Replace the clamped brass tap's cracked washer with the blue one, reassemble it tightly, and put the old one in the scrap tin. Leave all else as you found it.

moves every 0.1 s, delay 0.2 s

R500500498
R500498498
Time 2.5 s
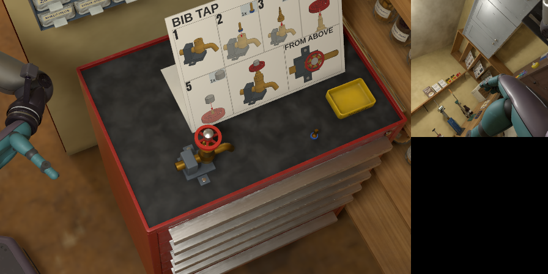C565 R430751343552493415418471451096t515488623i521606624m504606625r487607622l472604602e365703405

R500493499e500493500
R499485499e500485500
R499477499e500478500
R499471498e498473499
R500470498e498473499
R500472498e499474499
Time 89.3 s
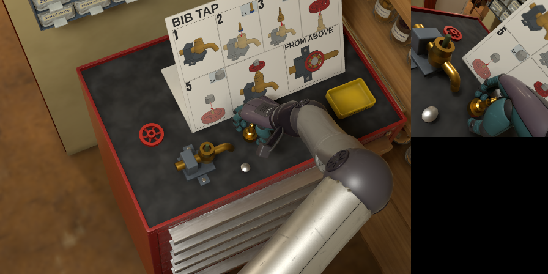C565 R539821403500600500427500568043t515518624i523575625m507576625r490540561l478540555e563705327

Rr500500502l501500502
Rr500500502
Rr500500502l500500502
Rr500500502
hold
Rl501499501
R499496499t500495500i500505500m500505500
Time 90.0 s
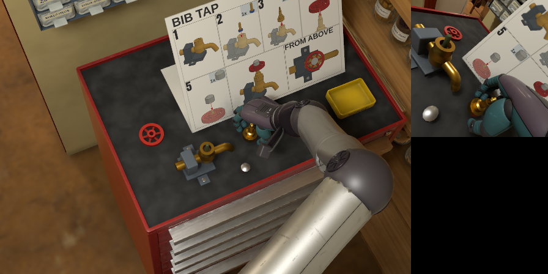C565 R540821403500600500427500568043t515518624i523575625m507576625r490540566l478540559e563705327

R499490499
R499479499
R500467498
R500458498e491465495
R499453498e489462494
R498458499e489467494
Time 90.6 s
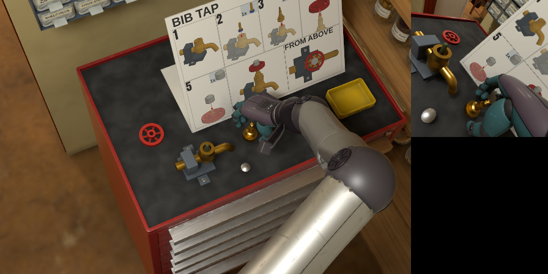C565 R540813403500600500427500569052t515513624i523580625m507581625r490540566l479539560e562696325

R499468499e493477494
R499481498e496487496
R500490499e498494499
Re499498500
hold
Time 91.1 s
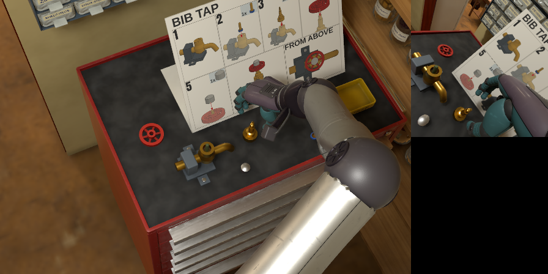C565 R539799403500600500427500569052t515513624i523580625m507581625r490540566l479539560e559686323

hold
hold
Rt500497501i500504501m499495498
Rt500490501i497513501m498482489
Rt500481500i494520500m499469471
Rt500479498i494520498m500469458
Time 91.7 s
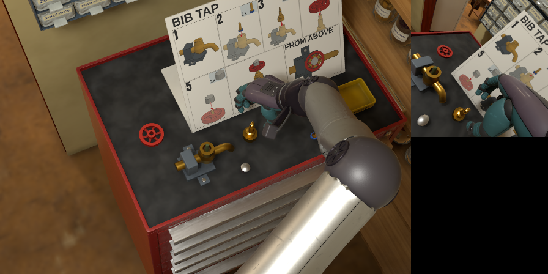C565 R540798403500600500427500569055t515510625i523585626m506574622r490540566l479539560e559686323

Rt500484497i495513497m502484464
Rt500492498i497505498m501494479
Rm500499492
Ri499501500m500499496
hold
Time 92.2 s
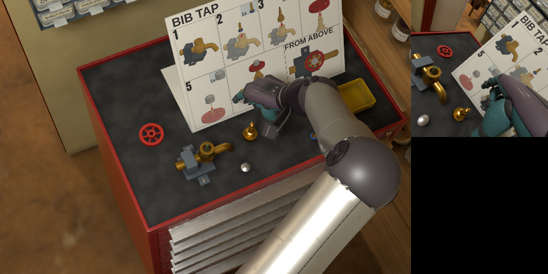C565 R540798403500600500427500569072t515488623i516605624m506544577r490540566l479539560e559686323

Rt500508502i500492502
R497499497499503501500t500518502i500488502
R495498495497508502500i500487501
R491497492495517506500t500512500i500488500
R486496489493525509500t500509500i500489500
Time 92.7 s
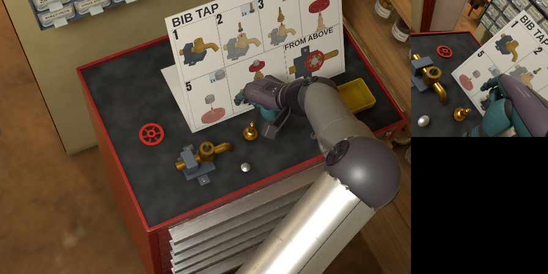C565 R539798403498600499430500571052t515502625i515594626m506544574r490540566l479539560e559685323

R482495485492533513500t500511500i500488500
R479495482492539517500t500512500i500488500
R477495479493543520500t500510500i500488500
R477496477495545521500t500508500i500488500
R476498475498545521500t500509500i500495500
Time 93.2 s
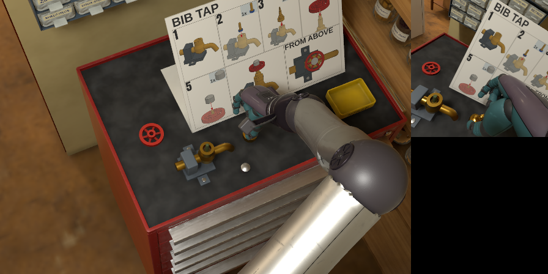C565 R530796396475597494474499596027t515518625i515576626m506544574r490540566l479539560e561680317

R475498473501545521500t500503500i500494500e575579432
R476496474505545521500t500505500e567603431
R477492477508545519500t500504499i500494499e545614441
R477491481511542517500t500503500i500499500e521612458
R478493483511536514500e504602472
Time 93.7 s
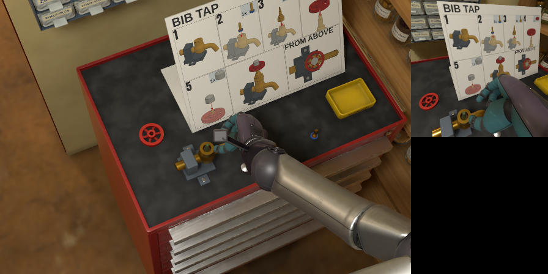C565 R519795386450583523542501591014t515526625i516566625m506544574r490540566l479539560e588712291

R483495486509527510500e494576486
R488498490507519506500e492551495
R493501494504510503500e494526500
Re497511501
hold
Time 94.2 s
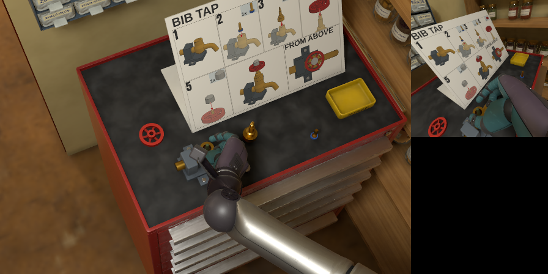C565 R512792382453571553575500567013t515527625i516567626m506544574r490540566l479539560e587743284

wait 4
R499500500
R499501500
hold
hold
hold
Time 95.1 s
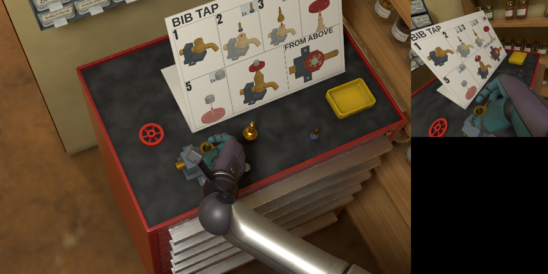C565 R512793382453571553575500566013t515527625i516567626m506544574r490540566l479539560e587744284

R500501500
R502503502
R503507505
R504511507
R505515508
R505517508t500506500i500494500e497510500
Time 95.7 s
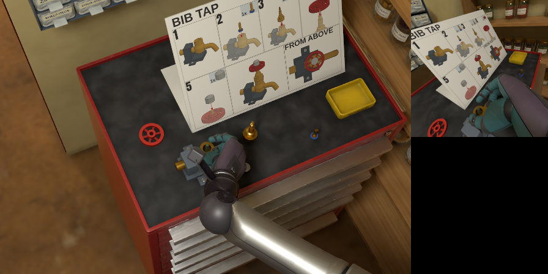C565 R513795383453571553575500566013t515527625i516567626m506544574r490540566l479539560e587745285

R503517505e496512499
R502515503t500506500i500494500e497510499
R500510501t500506500i500494500e498508499
R500506500t500506500i501494500
R500503499t500506500i501493500
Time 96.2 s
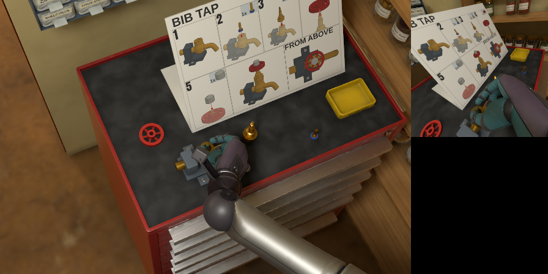C565 R514802386453571553575500566004t515533625i516561626m506544574r490540566l479539560e586749285

R500501499500499500500
Rt500506498i501494498
Rt500510496i501491496m500500497r500500497l500500498
Rt501513495i502488495l501500497
Rm500500497r500500497
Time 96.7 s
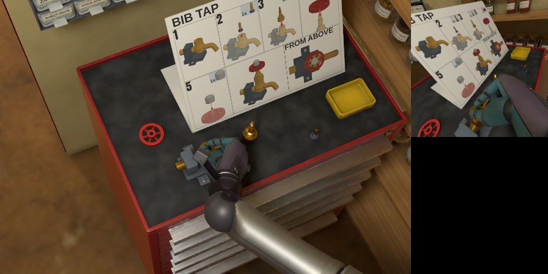C565 R514803386452571553574500567000t515537625i516556626m506544574r490540566l479539560e586749284

Rm500500497r500500497l501501497
Rm500500497r500500497
Rm500500497l500500498
Rm500500497r500500497l500500498
R500499499
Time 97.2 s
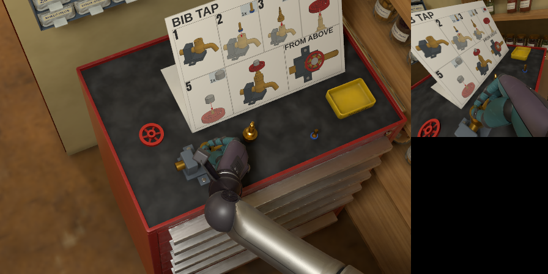C565 R514803386452571552574500567000t515538625i517556626m506544568r490540561l479539555e586749284

Rm500500497r500501497l500501498
hold
Rm500500497r500501498l500501498
Rt501510496i501490496m500501498r500501498
Rt501506498i500493498l500501499
R499497499t501505498i500495498m500500501r500501500l500500501
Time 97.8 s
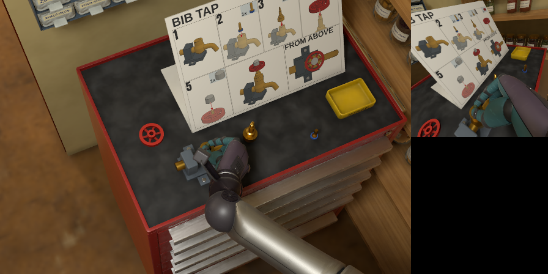C565 R514803386452571552574500567000t515538625i517556626m506544564r490541557l478541552e586749284

R499495499m500500502r500501502
R499489499m500499503l501500502
R500484500
R505480502500501500500
R512479505500502500500e505483499
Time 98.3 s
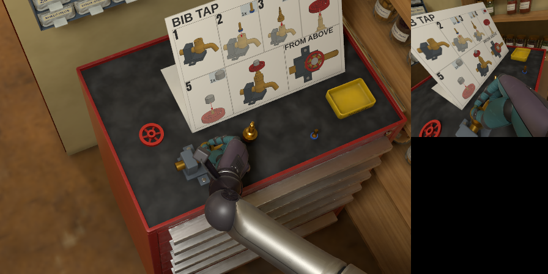C565 R514800386452571552574500567000t516537624i516557626m506544566r490542558l479541553e586747285

R524482510500504500500r500499501l500499501e505484496
R535488516500506500500e505486494
R546496521500507500500e504489493
R554501525500508500500e503491494
R559505526500509500500e502493496
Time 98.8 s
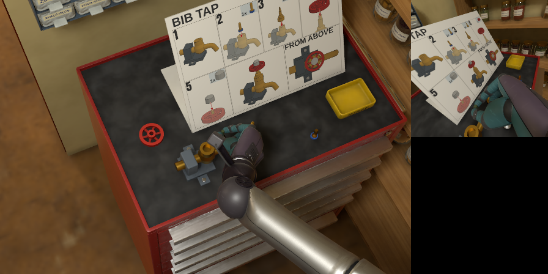C565 R526794392456571555578500562000t516537624i516557626m506544566r490541559l479540554e588740284

R560506527500509500500e501494500
R559507527500510500500i501493498e500496504
R559507527501510499500t500507498i501492497r499500499l500501499e499498507
R559508527501510499500t501509498i502491497m500501499r499501498e498499510
R559508527500509499500t501510497i502490497m500501498l500501498e497499513
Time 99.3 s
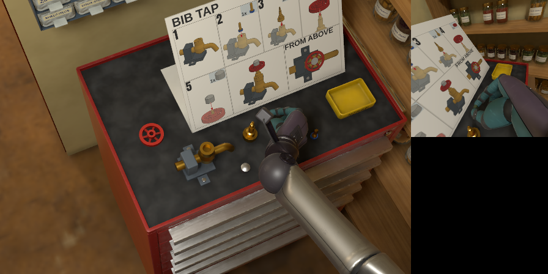C565 R550797404463571560586501552000t516537624i516556626m506544566r490541559l479540554e589738283

R559508527500509500500t501511497i502490497r500501498l500501498e496500515
R559508527500510500500t501512496i501488496m500500498r500501498e494501520
R559508527500510500500m500500498e493501522
R558508527500510500500e491502526
R554507525501509499500
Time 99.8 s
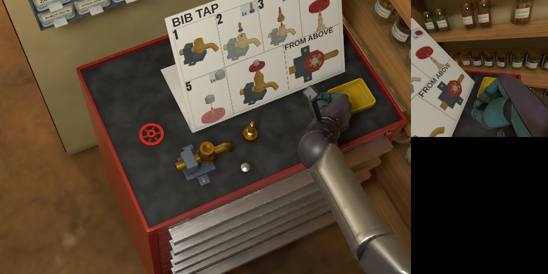C565 R580802418473571565593501538000t515538624i516556626m506545564r490543556l478542552e587737291

R548506522501508499500
R538504517500507499500
R527502512500505500500
R516500507
R507500502t501508498i501492497
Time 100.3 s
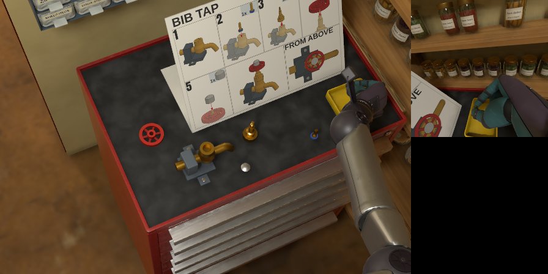C565 R601805428481571568596500527000t515538624i516556626m506545563r490543556l478542551e583737302

Rt501505498i501494498m500500501
R499499499500501499500m500500502r500499502l501499501
R499499499t501506498i501495498m500499503l501499502
Rr500499502
hold
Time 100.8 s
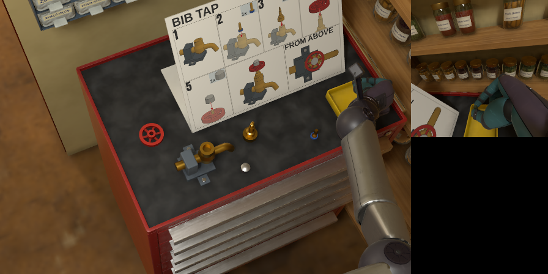C565 R603805429482571568597500526000t515537624i516556626m506544565r490542558l478541552e582737303

R499501499
R499504498
R499509498
R499514498
R499518498e495516502
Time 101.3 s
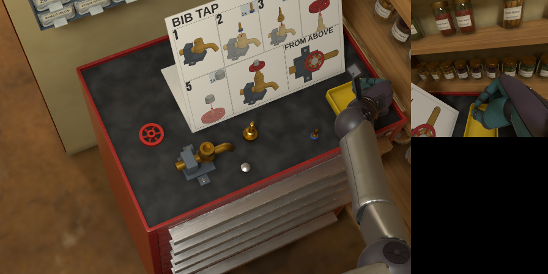C565 R603806429482571568597500525000t515537624i516557625m506544566r490542559l478541553e582738303

R499521498e494518502
R499520499e494517502
R499517499e495513503
R499511499e496509502
R499506499e497505501
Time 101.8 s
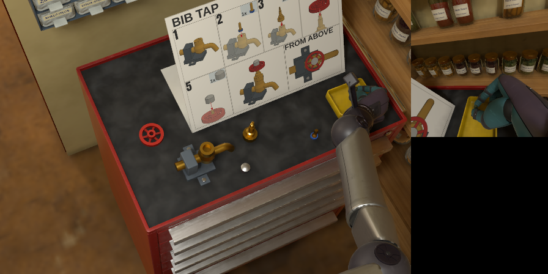C565 R603815429482571568597500525000t515537624i516557625m506544566r490542559l478541553e579745304

Rt500503499i500497499
R500500499500499500500t500501500i500499500
Rt500498500i500502500
Rt500496500i500504500
Rt500490500i499510500m500500502r500500502l500500501
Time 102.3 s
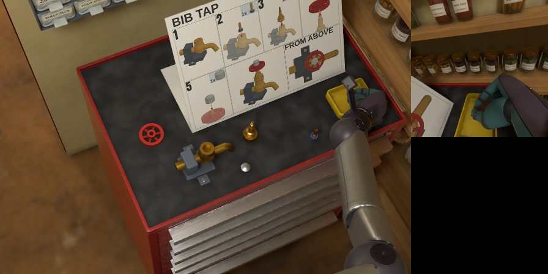C565 R603817429482571568596500526000t515536625i516557626m506544566r490542559l478541553e579746305

Ri499509500r500500503l501498503
Rm500500502r500500504
Rt500498500m500500502l501499503
Rm500500502r500500502l500500502
Rm500500502r500500502l500500502
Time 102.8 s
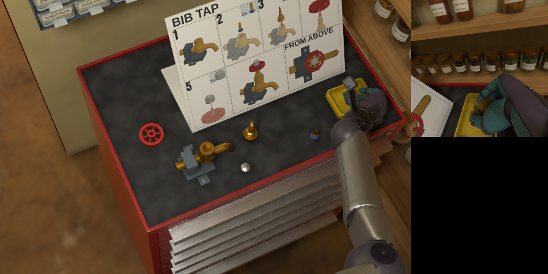C565 R603817429481571568596500526014t515527625i515567626m506544569r490542563l479539557e579746305

R498498498m500500502l500500502
Ri500499500m500500502r500500502
Rm500500502r500499501
Rm500500502r500499501
Rm500500502r500499501
Rm500500502
R499498499
R499494499
